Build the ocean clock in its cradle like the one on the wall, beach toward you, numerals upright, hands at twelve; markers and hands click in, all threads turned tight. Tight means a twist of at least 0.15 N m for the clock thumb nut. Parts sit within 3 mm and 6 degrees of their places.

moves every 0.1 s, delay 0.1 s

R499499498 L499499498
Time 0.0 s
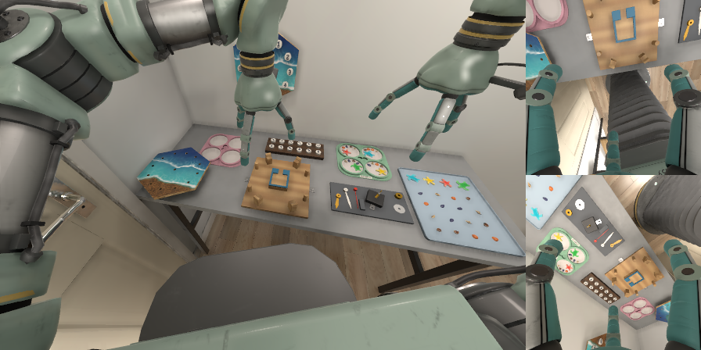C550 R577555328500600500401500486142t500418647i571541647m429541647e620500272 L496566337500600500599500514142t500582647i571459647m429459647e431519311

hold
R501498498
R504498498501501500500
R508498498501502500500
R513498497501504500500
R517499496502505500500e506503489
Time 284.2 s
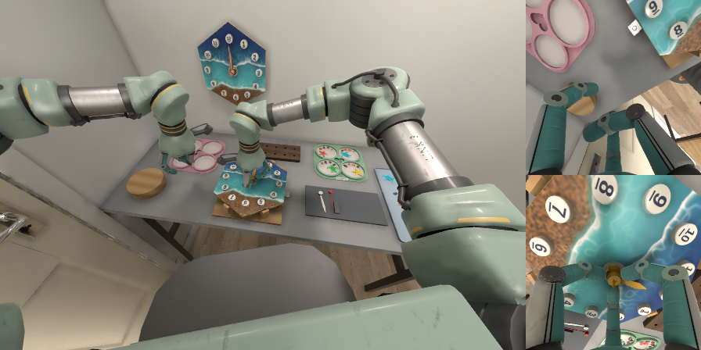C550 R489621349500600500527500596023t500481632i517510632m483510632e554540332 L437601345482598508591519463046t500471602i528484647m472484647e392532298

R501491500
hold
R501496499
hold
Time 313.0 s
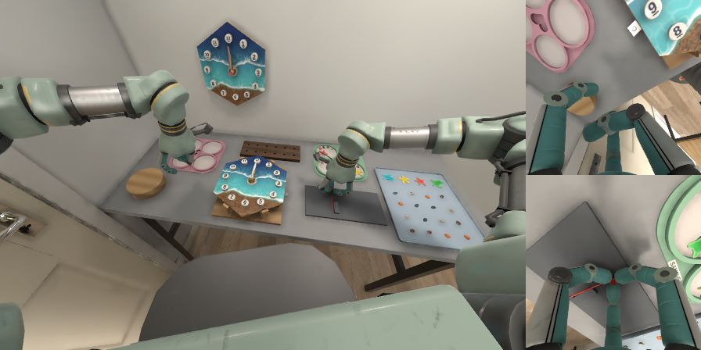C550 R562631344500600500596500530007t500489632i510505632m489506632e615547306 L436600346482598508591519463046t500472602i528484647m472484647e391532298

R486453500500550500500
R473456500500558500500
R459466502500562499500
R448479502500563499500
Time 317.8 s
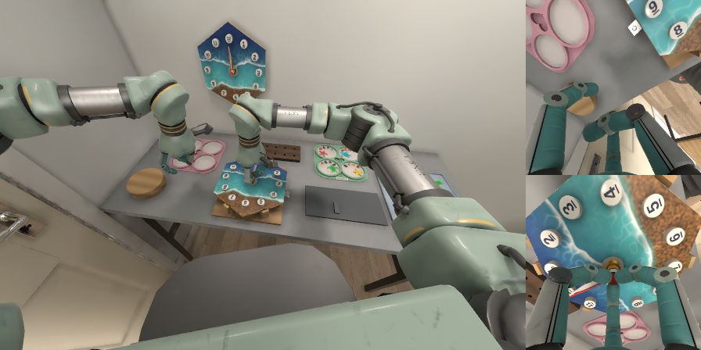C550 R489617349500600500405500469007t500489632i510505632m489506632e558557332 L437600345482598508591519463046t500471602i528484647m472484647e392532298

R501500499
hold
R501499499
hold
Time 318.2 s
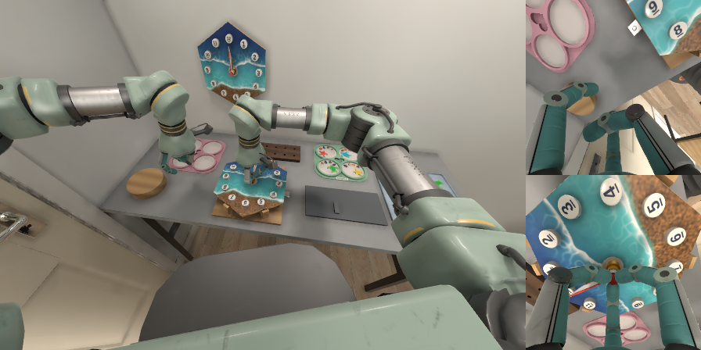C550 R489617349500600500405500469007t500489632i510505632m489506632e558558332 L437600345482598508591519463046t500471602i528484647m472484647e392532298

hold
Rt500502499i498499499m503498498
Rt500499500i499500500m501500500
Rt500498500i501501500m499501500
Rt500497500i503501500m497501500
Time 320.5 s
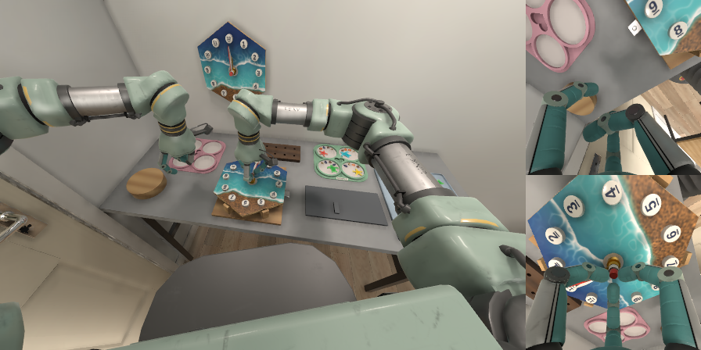C550 R489614349500600500405500469012t500486632i513507633m487507633e557556332 L437600345482598508591519463046t500471602i528484647m472484647e392532298

Rt500504497i493496495m507496495
Rt500502499i497498498m503498498
Rt500506496i492495494m508495494
Rt500509494i488493491m512493491
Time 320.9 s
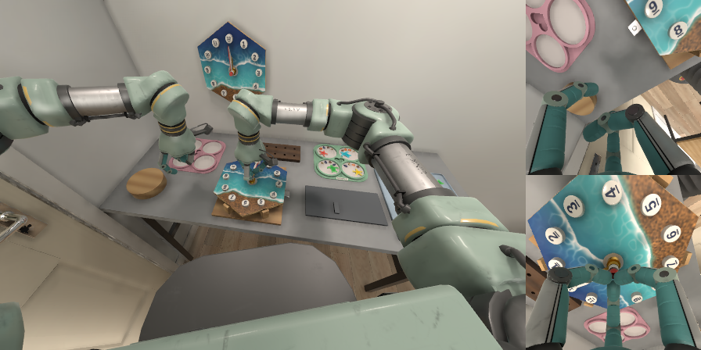C550 R489614349500600500405500469002t500490630i508504630m493504630e557556332 L437600345482598508591519463046t500472602i528484647m472484647e392532298

Rt500499501i500500501m500500501
R500501498i500502502
R500502498t500498503i502503503m498502503
R500504498
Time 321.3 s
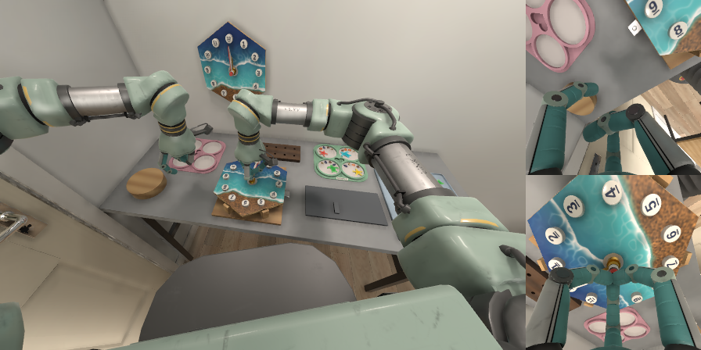C550 R489614349500600500405500469001t500490631i507503630m493504630e557556332 L437600345482598508591519463046t500471602i528484647m472484647e392532298

R501503499500498500500
R501502499500494500500
R501501499500490500500
R501502499500488500500t500499501i501501501m499501501
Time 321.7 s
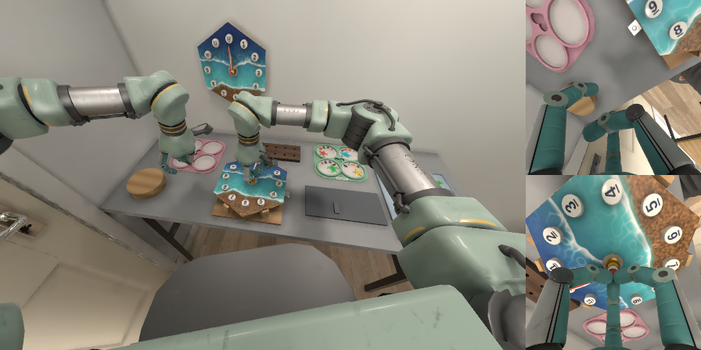C550 R489615349500600500406500467003t500490632i509505632m492505632e557556332 L437600346482598508591519463046t500472602i528484647m472484647e392532299

R501502499500490500500
R501502499500493500500
hold
Rt500498502
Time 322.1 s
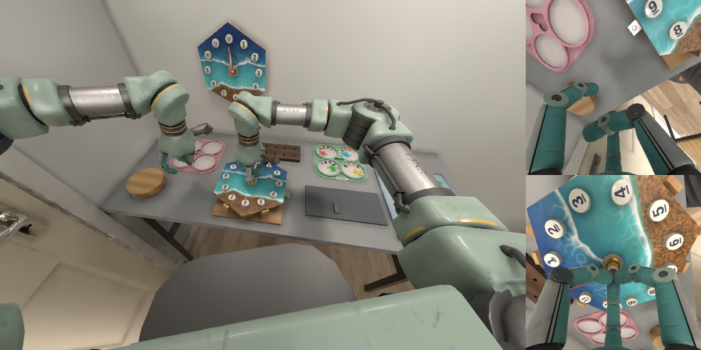C550 R489615349500600500410500457003t500490632i509505632m492505632e557555332 L437600346482598508591519463046t500471602i528484647m472484647e392532299

Rm498501502
Ri501502502
hold
R501503499
R501505499
R501507499m497501502
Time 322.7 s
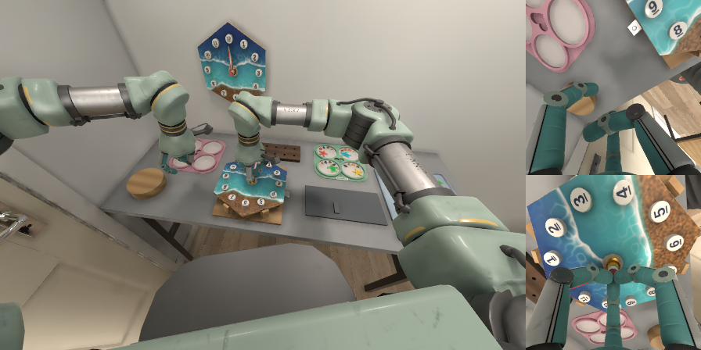C550 R489615349500600500410500455003t500490632i509505632m492505632e557555332 L437600346482598508591519463046t500471602i528484647m472484647e392532299

R501509499t500497503
Ri502502503m497502503
hold
R501504499
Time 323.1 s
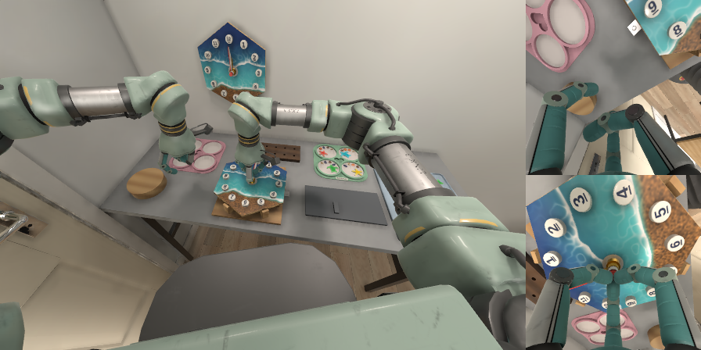C549 R488616349499600500410500455003t500490632i509505632m492505632e557556333 L436600346482598508591519463046t500472602i528484647m472484647e392532299

R501500499i502503503
R501496499t500497504
R500492499t500496504
R498488500i502502503m497502503
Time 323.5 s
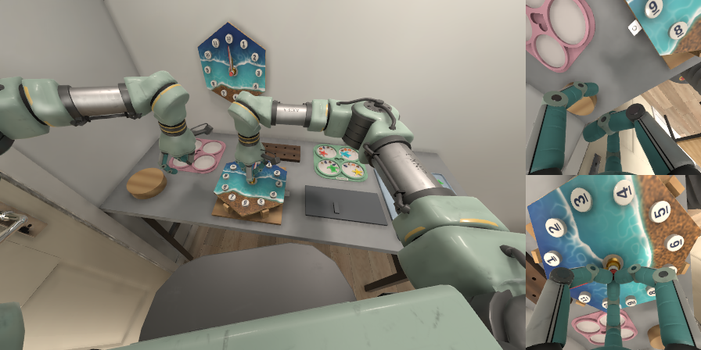C550 R489615349500600500410500455006t500489633i509506633m490506633e557555332 L437601346482598507591519463046t500472602i528484647m472484647e392532299

R495485501t500499500i501500501m500500499
R496487501t500502498i499499499m502499499
Rt500503497i499498498m502499498
hold
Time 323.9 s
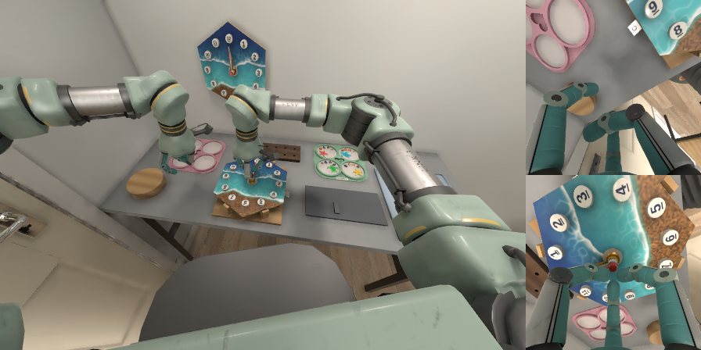C550 R487611349500600500411500455008t500488634i510507634m490506634e556553332 L437600345482598508591519463046t500471602i528484647m472484647e392532298

R500498500i499499499
hold
hold
R507499501t500492500i507504500m493504500
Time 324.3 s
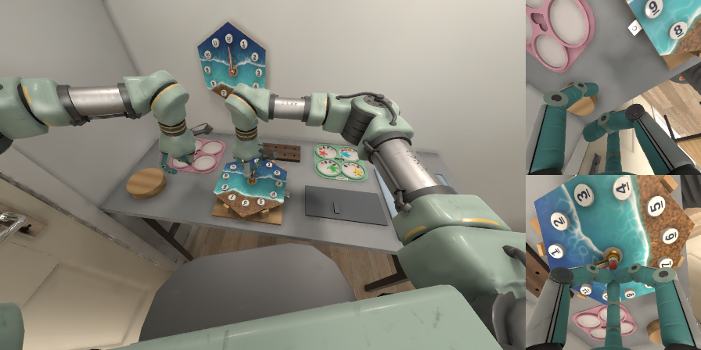C550 R487611350500600500410500455005t500490633i509505633m491506633e556552332 L437600345482598508591519463046t500472602i528484647m472484647e392532298

R515499503t500485500i513508500m487507500
R528499507t500486500
R540499510
R549499513
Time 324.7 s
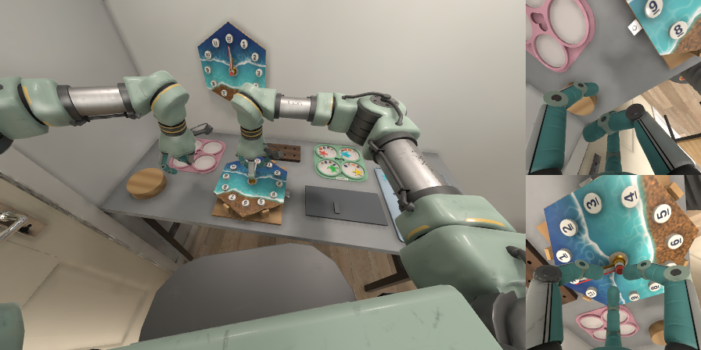C550 R491611351500600500411500455028t500477633i519511633m481511633e559552332 L437600345482598508591519463046t500471602i528484647m472484647e392532298

R553501514
R548510513
R539520510
R524525506
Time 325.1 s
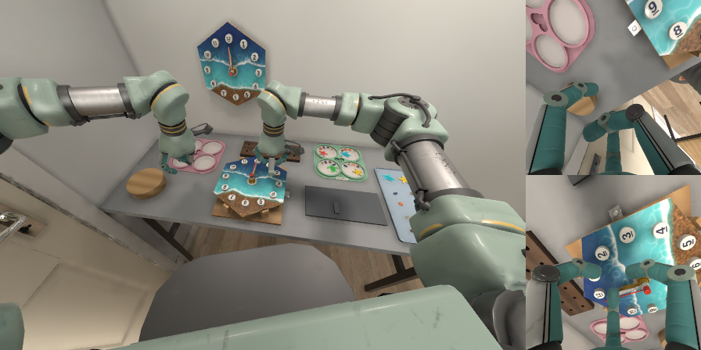C550 R507613356499600500410499455035t500474633i522513633m478513633e572552330 L436600345482598508591519463046t500472602i528484647m472484647e391532298

R512523503
R504515500
hold
hold
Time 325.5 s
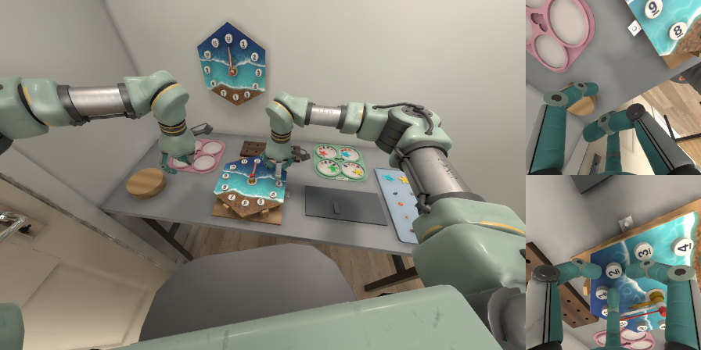C550 R512620357500600500411499455035t500474633i522513633m478513633e576556329 L436600345482598508591519463046t500471602i528484647m472484647e392532298

hold
R501499499
hold
R500502499
R500506499
R500509498
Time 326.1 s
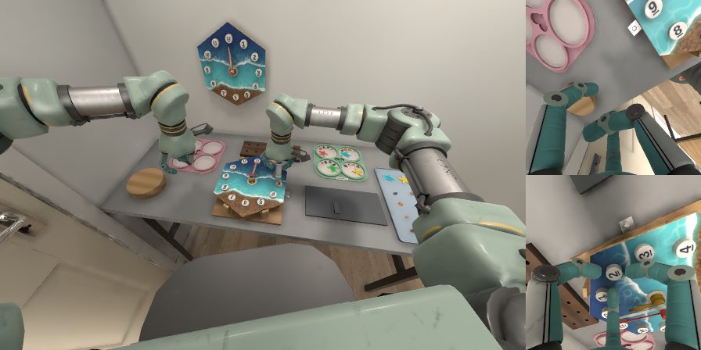C550 R512621357500600500410500455035t500474633i522513633m478513633e577557329 L437600346482598508591519463046t500471602i528484647m472484647e392532298

R500510498
R500507498
R500504499
hold
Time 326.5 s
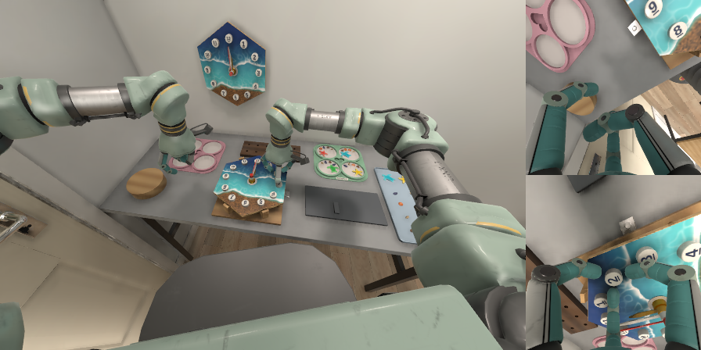C550 R512623357500600500410500455035t500474633i522513633m478513633e577559329 L437600346482598508591519463046t500472602i528484647m472484647e392532298

Ri501500500
hold
hold
Rt500505500i497498501m504498500
Rm505497500
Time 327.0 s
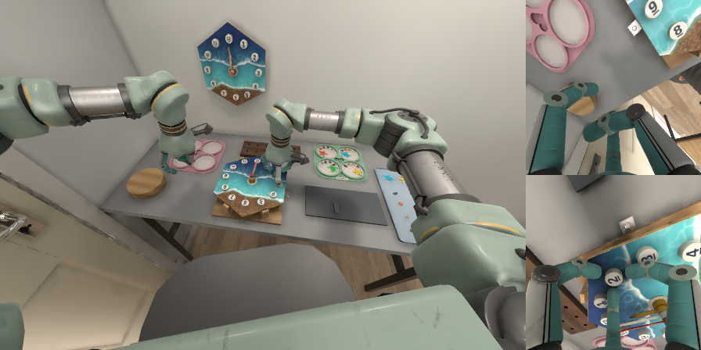C550 R512624357500600499410499455036t500474633i523513632m478513633e576559329 L437600346482598508591519463046t500472602i528484647m472484647e392532299

Ri496498501
Rt500503500i496498500m505497499
Rt500503500i496497500m505497500
Rt500503500i496497500m505497500
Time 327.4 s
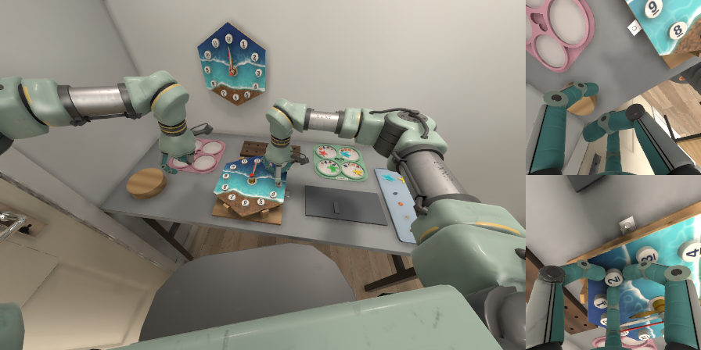C550 R512624357500600499410499455025t500480633i519511633m484509633e576559329 L437600346482598508591519463046t500471602i528484647m472484647e392532299

Rt500503500i496497500m500500499
Rt500504500i495497500m500501499
Rt500499500i495497500
Ri495497500
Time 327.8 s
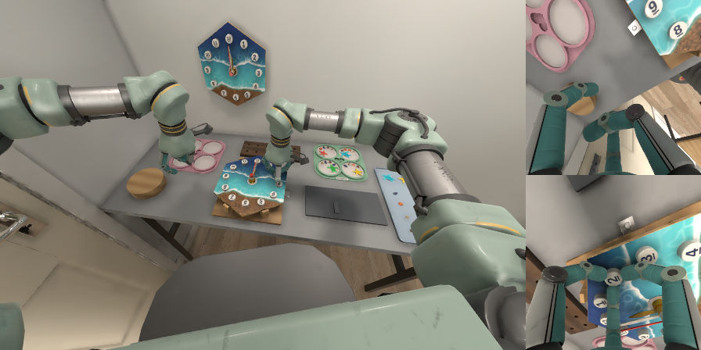C550 R512624357500600499410499455020t500483633i516509633m484509633e576559329 L437600346482598508591519463046t500472602i528484647m472484647e392532299

Rt500501499i498498498m502498499
Rt500505498i495497496m506496497
Rt500508496i492495493m509495494
Ri491495494m509495494
hold
R500501500i492495495
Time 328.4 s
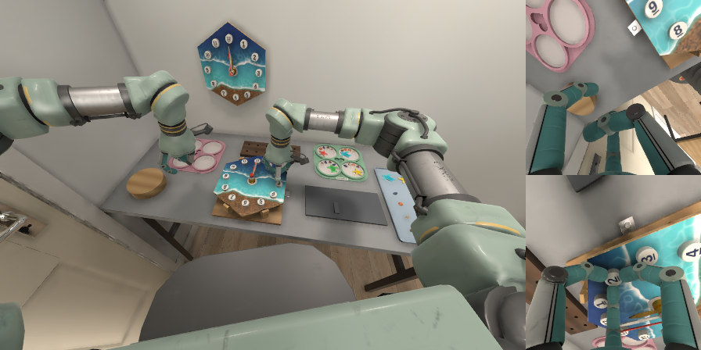C550 R512624357500600499410499455018t500483632i514509632m485508632e576559329 L437600346482598508591519463046t500471602i528484647m472484647e392532299

R499501502
hold
hold
hold
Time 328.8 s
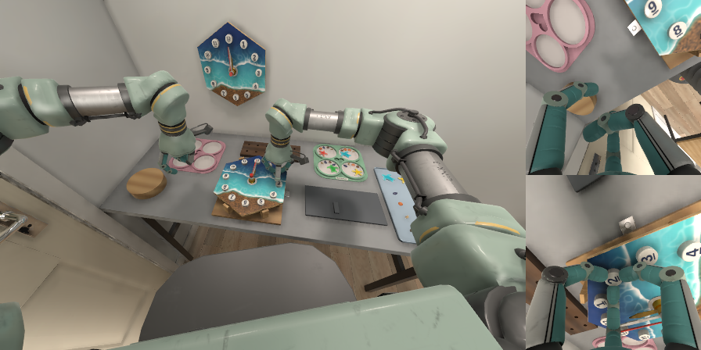C549 R512624358500600499410499456017t500483632i515509632m485509632e576559329 L436600346482598508591519463046t500471602i528484647m472484647e392532299

hold
hold
R499500501
R499500502
hold
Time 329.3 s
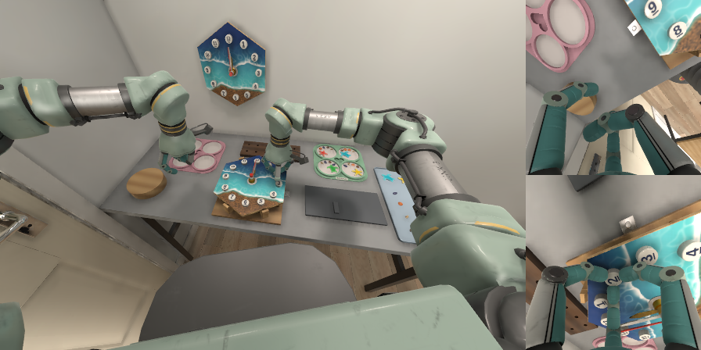C549 R512624358500600499410499456017t500483632i515509632m486509632e576559329 L436600346482598508591519463046t500472602i528484647m472484647e392532299

hold
R499501501
hold
hold
hold
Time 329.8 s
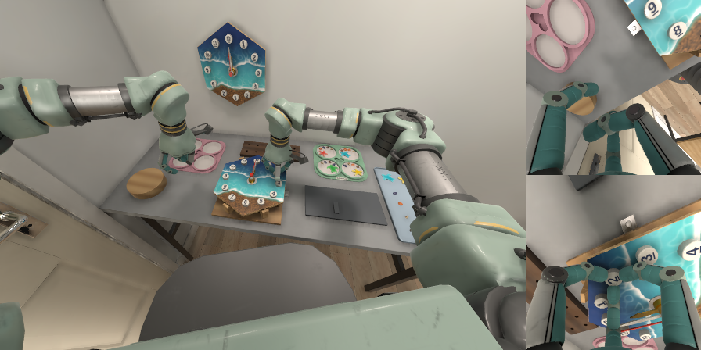C549 R511624358500600499410499456017t500483632i515508632m486509632e575559329 L436600346482598508591519463046t500471602i528484647m472484647e392532299

R498501502
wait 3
R498500503
Rt500507496i491497496m508496495
hold
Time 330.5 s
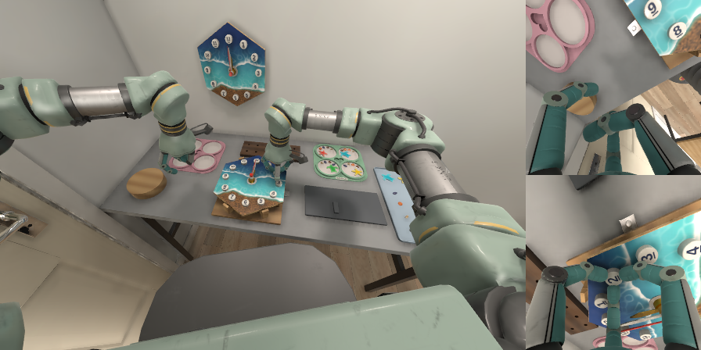C549 R511624359500600499410499456017t500483632i516508632m486508632e575559329 L436600346482598508591519463046t500472602i528484647m472484647e391532299

hold
Rt500503498i495498498m504498498
Rt500499500i499500500m500499500
Rt500498500i501501500m498501500
Rt500497500i502501500m497501500
Rt500496500i502502500m496502500
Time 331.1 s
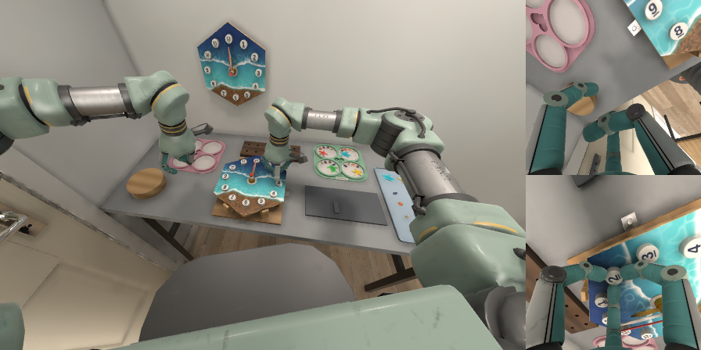C550 R511624359500600499410499455020t500482632i518508633m486509632e575559329 L436600346482598508591519463046t500471602i528484647m472484647e392532299

Rt500493500i505504500m493504500
R500500499i505506500
Ri505506500m495502501
Ri504505500
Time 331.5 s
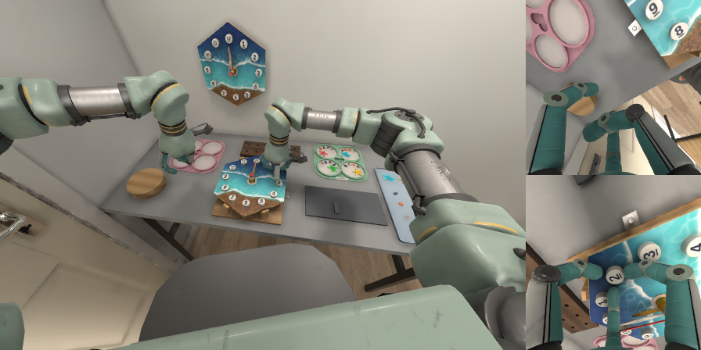C550 R511624359500600500411500455032t500475632i521511632m480512632e575559329 L437600346482598508591519463046t500472602i528484647m472484647e392532298

hold
R500495499m498501500
R501488499m498501500
R500481499i500499501
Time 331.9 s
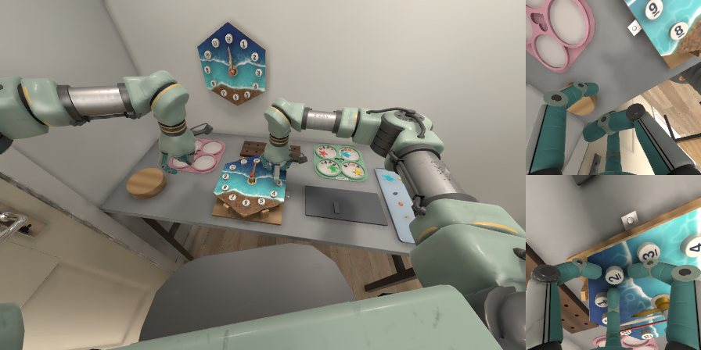C550 R511624359500600500410500455038t500474632i525516632m478513632e575559329 L437600346482598508591519463046t500472602i528484647m472484647e392532298

R500477499i498498500
R500475499m500499500
R500475499i498498500
R501479499m501500500
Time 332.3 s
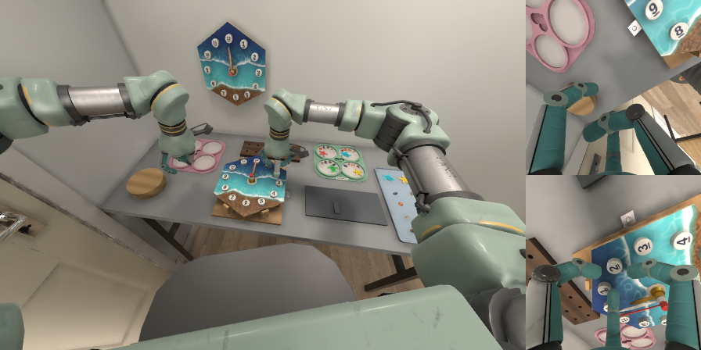C550 R511617359500600500410500455037t500474632i523514632m477513632e575555329 L437600345482598508591519463046t500471602i528484647m472484647e392532298

R500486499
hold
hold
R500498499
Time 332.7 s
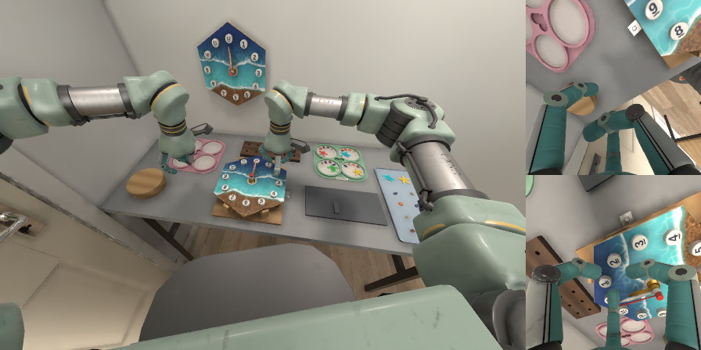C550 R511613359500600500410500455036t500474632i523513633m478513632e575552329 L437600346482598508591519463046t500472602i528484647m472484647e392532298

hold
R501497499t500495500i504502500m496502500
R503493498t500491504i511506508m488506508
R508487496t500486512i513508513m486507513
R521481491t500488512i511506511m489506511
R536478485
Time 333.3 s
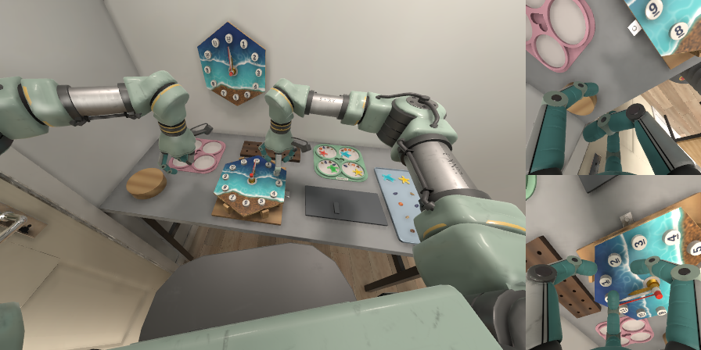C550 R511612359500600500410500455050t500468635i529517637m471517637e576551329 L437600345482598508591519463046t500471602i528484647m472484647e392532298

R552477479
R561477475
R562479474
R558481476t500499500
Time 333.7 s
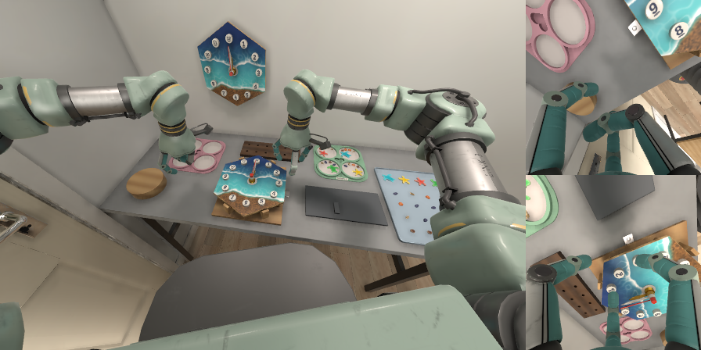C550 R525605353500600500411500455069t500458645i537521645m463521645e589547324 L437600345482598508591519463046t500471602i528484647m472484647e392532298

R546485481500500499500
R532488486
R518493491
R508496495
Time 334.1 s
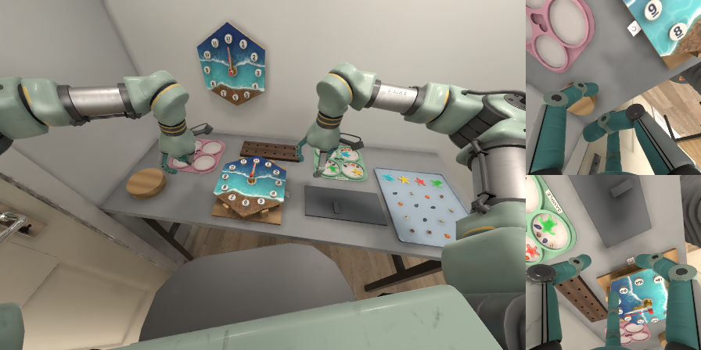C550 R541600347500600501410500455069t500457645i537521645m463521645e604544315 L436600346482598508591519463046t500472602i528484647m472484647e391532299

hold
hold
hold
hold
hold
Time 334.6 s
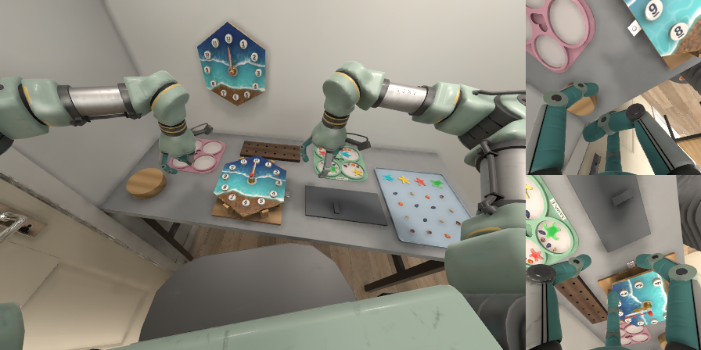C550 R543599346500600500410500455070t500457645i537521645m463521645e606544314 L436600346482598508591519463046t500471602i528484647m472484647e391532299

R499498499
hold
hold
R499499498
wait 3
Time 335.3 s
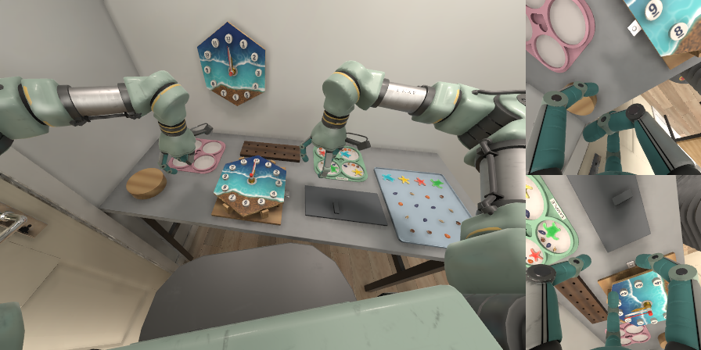C550 R543599346500600500410500455070t500457645i537521645m463521645e605544314 L436600346482598508591519463046t500471602i528484647m472484647e391532299

hold
hold
hold
hold
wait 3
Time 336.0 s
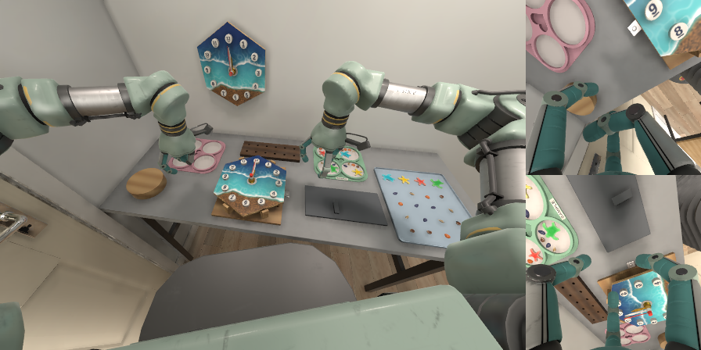C550 R543599346500600500410500455070t500457645i537521645m463521645e605544314 L436600346482598508591519463046t500471602i528484647m472484647e391532299

hold
hold
hold
hold
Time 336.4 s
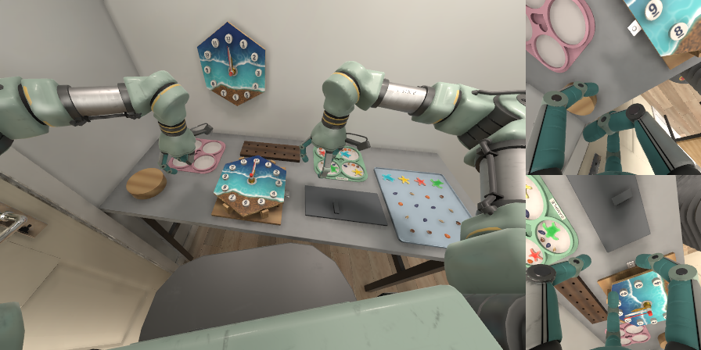C550 R543599346500600500410500455070t500457645i537521645m463521645e605544314 L436600346482598508591519463046t500472602i528484647m472484647e391532299

done
